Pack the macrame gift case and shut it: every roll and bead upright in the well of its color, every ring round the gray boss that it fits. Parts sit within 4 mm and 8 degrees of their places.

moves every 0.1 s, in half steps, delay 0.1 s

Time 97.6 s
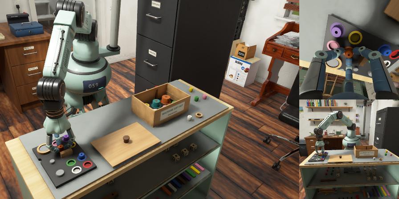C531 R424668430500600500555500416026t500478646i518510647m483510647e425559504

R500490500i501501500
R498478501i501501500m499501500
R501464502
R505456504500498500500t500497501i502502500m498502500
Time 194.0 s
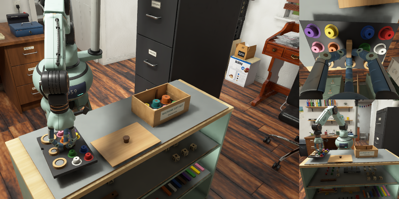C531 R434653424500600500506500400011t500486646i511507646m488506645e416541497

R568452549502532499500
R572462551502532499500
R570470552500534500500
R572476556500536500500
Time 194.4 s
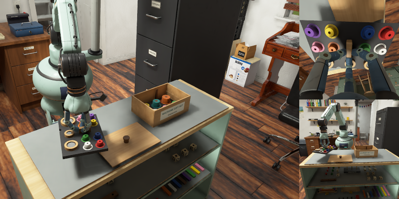C531 R448644435500600500482500402011t500486646i511507646m489506645e422534505

R574480555502536499500
R575484556502536499500i481482484m518489488
R575488556502538499500
R574490555502538499500
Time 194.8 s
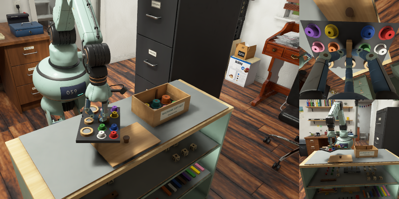C531 R465640447500600500456500410011t500486646i511507646m489506645e428531512

R573490553502536499500
R574492555500536500500
R575492556500538500500
R575494556502538499500
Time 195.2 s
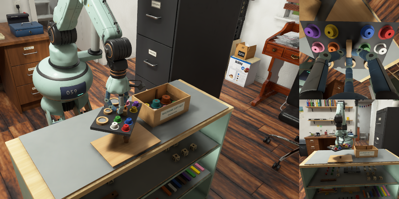C531 R481638459499600500433499426010t500486646i511507646m489506645e434531517

R575494556501538497500
R575494556501536497500i481481484m517490489
R575492556500536500500
R575492556500534500500
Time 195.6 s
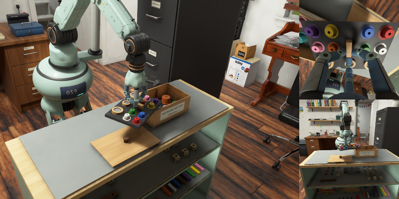C531 R497637471500600500415500447011t500486646i512506646m489506645e441532522

R578492557502532499500
R574494555502530499500m516490490
R569496551502528499500
R557500544500522500500
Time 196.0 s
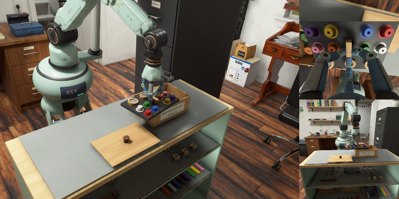C531 R513636483500600500405500469011t500485646i512506646m489506645e449535526

R547506536499518498500
R530510524501512497500
R515514512502506499500t501520489i481481483m515490490
hold
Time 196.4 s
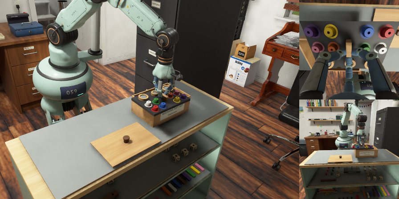C531 R522638490500600500402500481011t500485646i512506646m489506645e453538528

R502502499500502500500
hold
hold
Rt501520489m514491491
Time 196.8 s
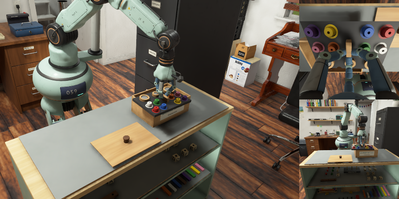C531 R523639490500600500402500482011t500485646i512506646m489506645e453539528

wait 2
R499498510
R499498520
R500498533501500497500
R499498546499500496500t501520489m513491492
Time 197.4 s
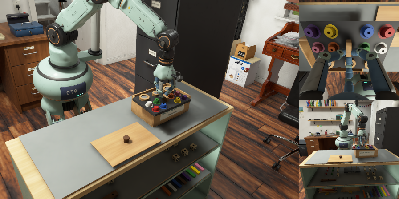C531 R522639493500600500402500482011t500485646i512506646m489506645e453537530

R499498558499500496500t501520489
R499500565501500497500t501520489
R500502559501500497500t501520489m512491492
R499508546501500497500t501520489i481480483
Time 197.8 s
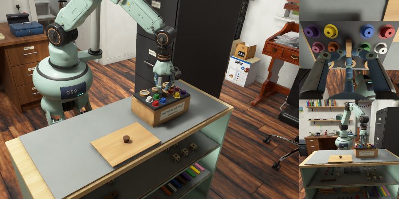C531 R522639504503600500402503482011t500485646i512506646m489506645e451533534

R498512530501500497500t501520489
R500516514t501520489
R501516504t501520489
R498514501t502520488
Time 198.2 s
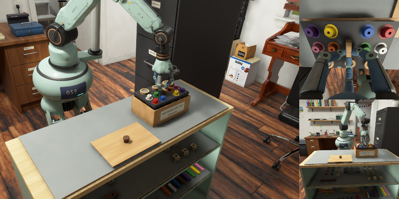C531 R523642511505600500402505482011t500485646i512506646m489506645e451532537

R500510500t502520488i482480483
R500508500t502520488m511492492
R500506500t502520489
Rt502520489m511492493
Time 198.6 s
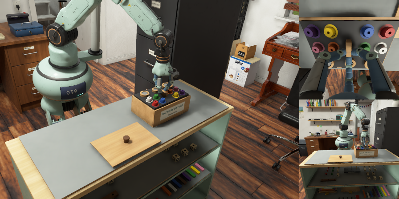C531 R522645511505600500402505482011t500485646i512506646m489506645e452533536

Rt502520489
Rt502520488
Rt502520488
Rt502520488
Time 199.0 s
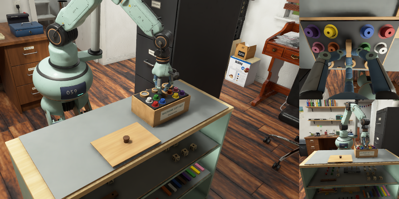C531 R522645511505600500402505482011t500485646i512506646m489506645e452533536

Rt502520489
Rt502520489m510492493
Rt502520489
Rt502520489
Rt502521489
R500504500t502521489m510492494
R500510500t502521489
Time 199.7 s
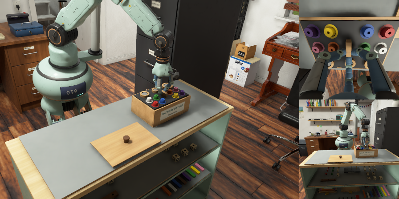C531 R522645511505600500402505482011t500485646i512506646m489505645e452533536

R500518500t502521488i481481483
R500522500t502521488
R500526500t502521488
R500524500t502521488
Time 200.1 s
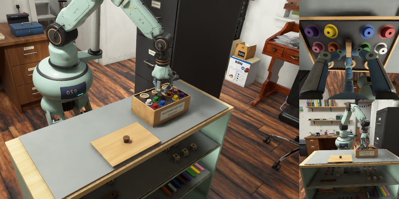C531 R522650511505600500402505482011t500485646i512506646m489505645e454535535

R500520500t502521488
R500516500t502516492i485485488m507494495
R500510500t501506498i495494497m503498499
Rt500499500i501500500m499501500
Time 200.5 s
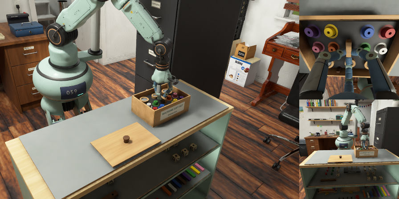C531 R523654511505600500402505482011t500485647i512506646m489505645e456537535

R500500500t500497500i503501500m497502500
Rt500495500i504502500m496502500
hold
Rt500498500
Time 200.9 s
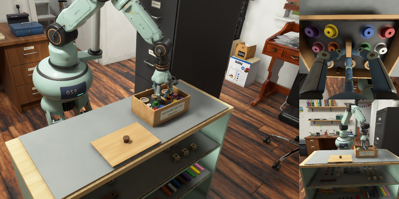C531 R523654511505600500402505482019t500480647i515508646m486507646e456537535

Ri502502500m498502500
Rm498502500
Rm498502501
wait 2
R500486500i501501500
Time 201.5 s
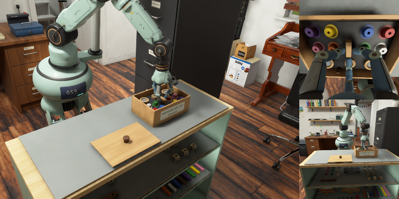C531 R523654511505600500402505482025t500479647i517510646m482510647e456537535

R499472498
R495462492500498500500
R487460480500494500500t500494500i505503501m495503500
R474464457500490500500
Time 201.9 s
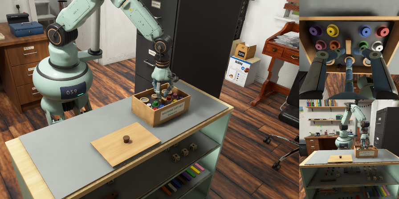C531 R522648510505600500402505481026t500479647i518511646m482510647e452533535

R461476432499486503500m495503500
R453488416499482503500i502501500
R449498407499480503500
R445502405499480503500
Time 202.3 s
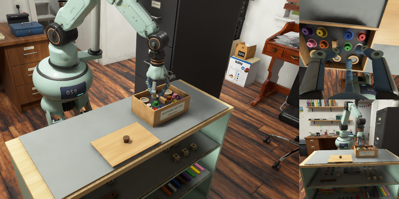C531 R513643494504600500405504469037t500474647i523513647m477513647e447532528

R445504405499478503500
R447504403498476501500
R445506405498476501500
R446512406498478504500
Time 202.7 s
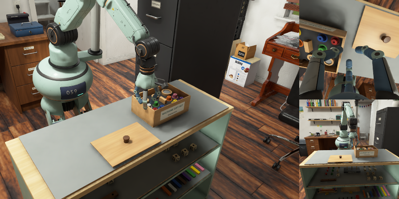C531 R501644474503600501411503454037t500473647i523513647m477513647e442535519

R446520406498478504500
R451530410498480501500
R455540420498482501500
R466550441498484501500
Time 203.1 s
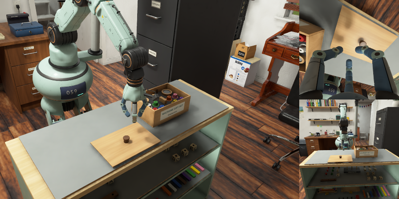C531 R490649454501600501420502440037t500473647i523513647m477513647e440543509

R478552462498488501500
R491540482498494501500
R497528495498496501500
hold
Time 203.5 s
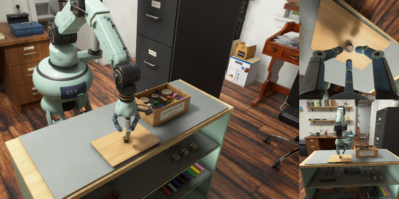C531 R486659447500600501425501434037t500473647i523513647m477513647e441549504

R500504500
hold
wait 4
R500508500
R500516500
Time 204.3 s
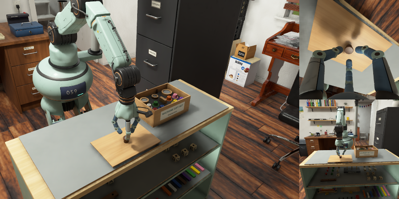C531 R486660447500600500425500434037t500473647i523513647m477513647e441549504

R498526501
R498530501
R500526500
R500520500t500506500i495497500m505497500
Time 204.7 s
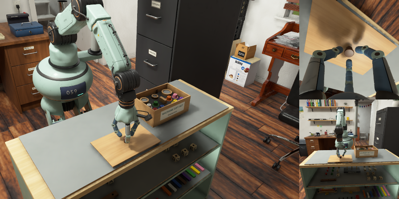C531 R485666447500600500425500434037t500473647i523513647m477513647e442552502

R500512500
Rt500506500m505497500
R500502500t500506500i495497500m505497500
Rt500506500i495497500m505497500
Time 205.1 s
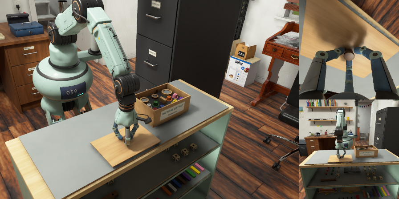C531 R485668447500600500425500434026t500480647i518511647m481511647e442553502

Rt500506500i495497500m505497500
Rt500500499i495497499m505497499
Rt500505497i495497497m505497497
Rt500512494i487492492m513493492
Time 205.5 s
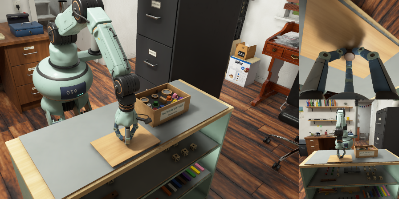C531 R485668447500600500425500434019t500482647i515509648m485509647e443553502

Rt500518491i480489487m520489487
Rt500519490i478488486m521488486
Rt500518491
Ri479487486m521488487
hold
Rt500517491
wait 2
R500498500
R500496500
hold
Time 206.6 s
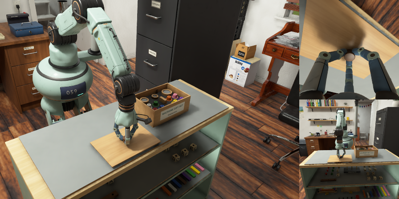C531 R485668447500600500425500434016t500485646i514509646m486508646e442553502

R500498500
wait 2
R500488500
R500476500
R501460502
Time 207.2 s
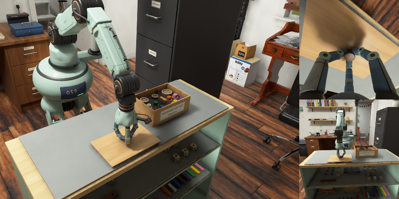C531 R486667447500600500425500434016t500485646i514509646m486508646e442552503

R502444506
R504428514
R507420522
R510418534
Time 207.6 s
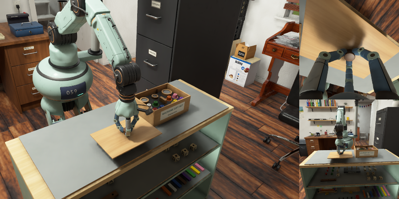C531 R486654449500600500425500434016t500485646i514509646m486508646e440543508

R515422545
R520430556
R524440566
R526454574
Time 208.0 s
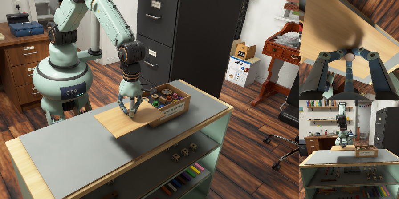C531 R490638459500600500425500434016t500485646i514509646m486508646e437533517

R528462580
R530472583
R531480587
R531486587
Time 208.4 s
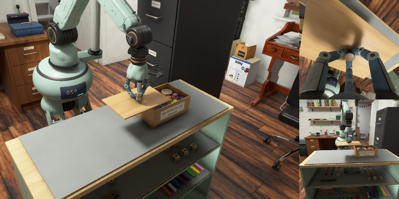C531 R496631477500600500425500434016t500485646i514509646m486508646e437526527

R531490585
R531498585
R531506585
R527516578
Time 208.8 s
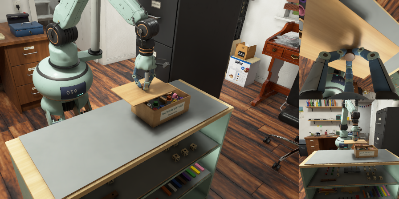C531 R503630495500600499425500434016t500485646i514509646m486508646e438523535

R525526567
R517538548
R510540530
R504534514
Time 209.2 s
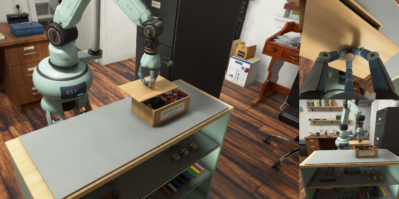C531 R508636508500600500425499434016t500485646i514509646m486508646e442525537

R502524503502502499500
R500510500
hold
hold
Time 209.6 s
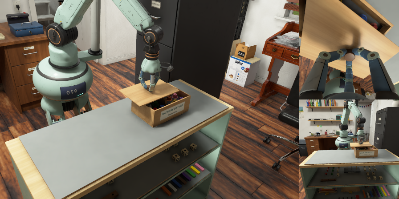C531 R508641509500600500424500434016t500485646i514509646m486508646e443526537

hold
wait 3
R508500502
R521500503
R535498503500498500500
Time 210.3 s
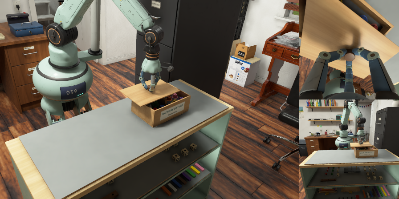C531 R510641510500600500424500435016t500485646i514509646m486508646e445527537

R547498506
R552502507499498498500
R552506507t500516492i478486486m521489487
R537510505
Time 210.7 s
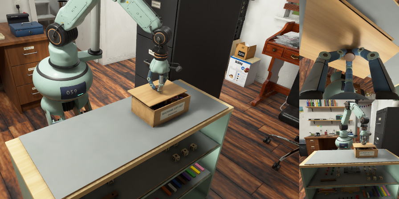C531 R519641511500600500425500433016t500485646i514509646m486508646e449530537

R521516503
R507516500
R502514499
R500510500
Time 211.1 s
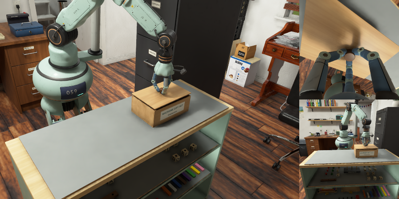C531 R523645511501600500425500433016t500485646i514508646m486508646e454535536

R498510501t500512494i483489490m516491491
R498508501t500504498i494496497m506497497
R500504500t500499500i501500500m499501500
Rt500497500i503502500m497502500
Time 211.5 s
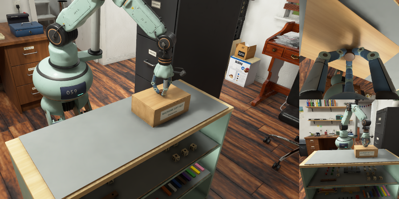C531 R523647511501600500425500433017t500484647i515509647m485509646e455535536

Rt500495500i504502500m496502500
Rt500490500i508505500m491505500
Ri506504500m494504500
Rt500495500i504502500m496502500
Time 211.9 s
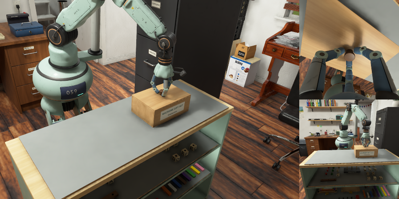C531 R523647511501600500425501433035t500475647i522513647m478513646e455535536

hold
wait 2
R500488500
R500474500
R498452501
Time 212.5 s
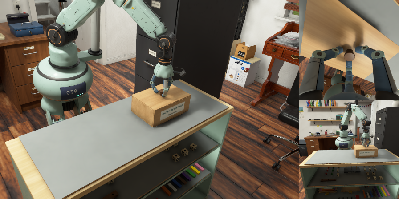C531 R523645511501600500425501433037t500473647i523513647m477513646e454534536

R496434501t500494500i505503500m495503500
R486420504t500489500i510506500m490506500
R476414511
R460426519t500494500
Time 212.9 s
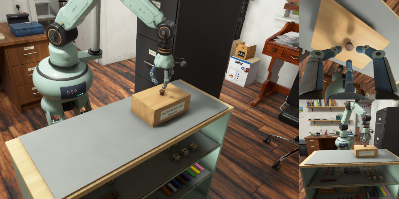C531 R522633512501600500425501433046t500468647i527515647m473515646e449529538

R448446522499500503500
R446466523
R452482522501500502500
R467498515
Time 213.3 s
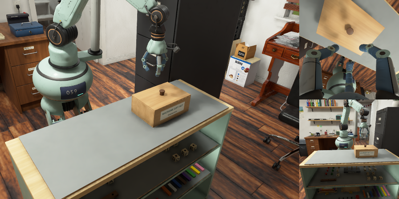C531 R512620516501600499425500433059t500462647i533519647m467519646e438520543

R483510506
R494510502
hold
hold
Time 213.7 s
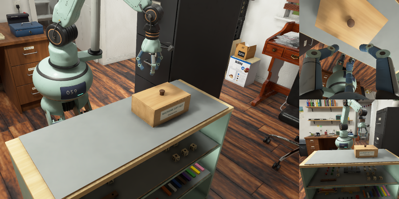C531 R507621518500600500425500433060t500462647i533519647m467519646e434518544

hold
hold
hold
hold
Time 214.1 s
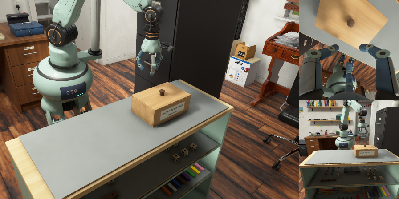C531 R507621518500600500425500433060t500462647i533519647m467519646e434518544

hold
hold
hold
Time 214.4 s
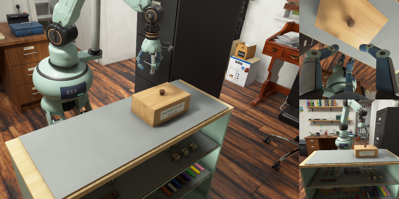C531 R507621518500600500425500433060t500462647i533519647m467519646e434518544

hold
hold
hold
hold
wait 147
done
